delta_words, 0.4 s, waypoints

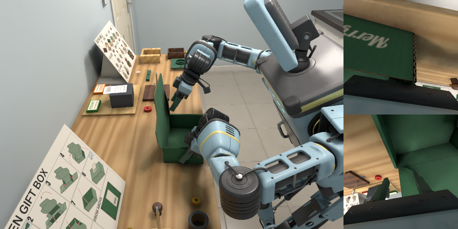R -16 589 964, -49 87 5, -9 0 -100, 64. L 14 705 755, -54 84 4, -8 0 -100, 10. Base. Camera 729, -2 56 83, 100 4 0

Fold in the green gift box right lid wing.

R right 65 down 9 near 23 tipnear 1 tipright 10 open 3 L down 16 away 1 tipleft 3 close 1
